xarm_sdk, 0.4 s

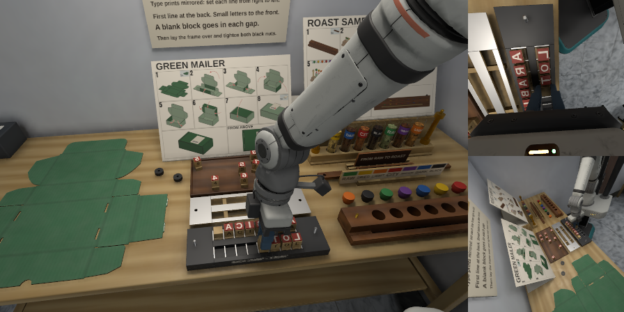R 419 24 52, -5 13 -99, -83 54 11, 18. Base. Camera 226 261 521, 60 -49 -63, -64 -77 -1
arm.set_servo_cartesian([419.1, 24.5, 51.6, 173.7, 4.9, -123.4])
arm.set_gripper_position(138)
base.move(0.0, 0.0, 0.0)

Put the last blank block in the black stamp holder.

arm.set_servo_cartesian([419.3, 22.9, 46.5, 175.4, 3.6, -123.8])
arm.set_gripper_position(0)
base.move(-0.2, 0.0, 0.0)
